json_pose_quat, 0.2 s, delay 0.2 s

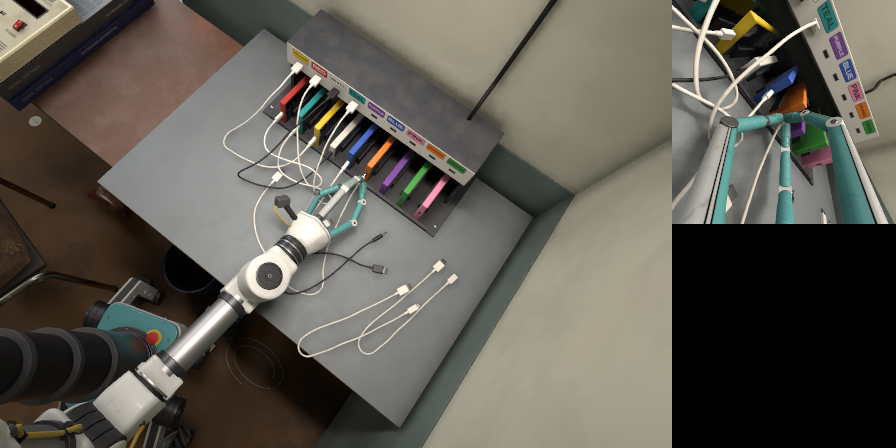R 549 -453 47, 92 -34 -21, -21 -86 47, 1, tips 0 -7 199, 5 2 198, -6 7 199. Base. Camera 180 -464 841, 32 3 -95, 33 -94 8
{"arm": {"position": [0.549, -0.453, 0.047], "rotation": [0.260, 0.776, 0.059, 0.572], "gripper": 0.001, "thumb": [0.000, -0.007, 0.199], "index": [0.005, 0.002, 0.198], "middle": [-0.006, 0.007, 0.199]}, "base": [0.000, 0.000, 0.000]}

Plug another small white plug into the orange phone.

{"arm": {"position": [0.552, -0.455, 0.048], "rotation": [0.255, 0.787, 0.060, 0.558], "thumb": [0.000, 0.004, 0.195], "index": [-0.006, -0.004, 0.193], "middle": [0.007, -0.004, 0.193]}}
